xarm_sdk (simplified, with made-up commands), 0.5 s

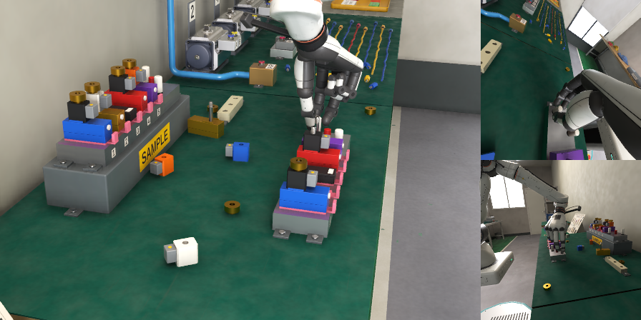R 523 -39 69, 0 0 -100, -36 -93 0, 15, tips 21 48 176, 34 84 178, 8 86 178, -14 61 80, -31 60 72. Base. Camera 350 1157 517, 24 -88 -41, -96 -27 2
arm.set_servo_cartesian([523.0, -39.1, 69.0, 180.0, 0.1, -21.2])
arm.set_gripper_position(96)
arm.move_thumb(20.8, 48.1, 176.5)
arm.move_index(34.0, 83.9, 178.0)
arm.move_middle(8.5, 85.7, 177.6)
arm.move_ring(-14.0, 60.8, 79.5)
arm.move_little(-31.4, 59.6, 72.1)
base.move(0.0, 0.0, 0.0)

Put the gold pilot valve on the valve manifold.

arm.set_servo_cartesian([534.5, -39.1, 94.4, 179.9, 0.1, -20.8])
arm.set_gripper_position(235)
arm.move_thumb(20.9, 36.7, 176.4)
arm.move_index(34.0, 95.9, 178.0)
arm.move_middle(8.5, 95.9, 177.6)
arm.move_ring(-14.8, 58.2, 90.8)
arm.move_little(-30.3, 55.4, 79.8)
base.move(0.2, 0.0, 0.0)
